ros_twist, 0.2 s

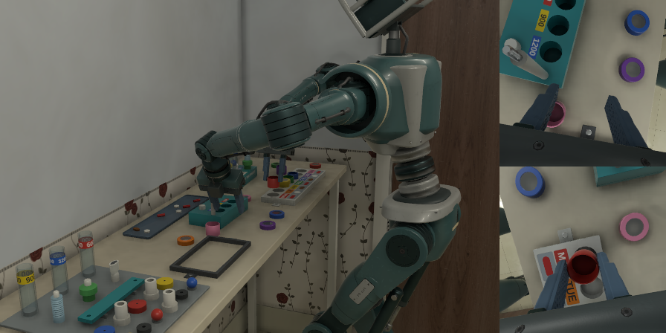R 374 47 74, -5 25 -97, 98 19 0, 37. L 334 341 73, 10 -46 -88, -98 -20 0, 60. Base. Camera -495 1487 557, 53 -81 -26, -83 -55 -1

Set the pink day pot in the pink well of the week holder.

right_twist: {linear: {x: 0.000, y: 0.000, z: 0.000}, angular: {x: 0.00, y: 0.00, z: 0.00}}
right_gripper: {position: 0.034}
left_twist: {linear: {x: 0.088, y: 0.123, z: -0.015}, angular: {x: -0.04, y: -0.01, z: -0.04}}
left_gripper: {position: 0.060}
cmd_vel: {linear: {x: 0.000, y: 0.000}, angular: {z: 0.00}}
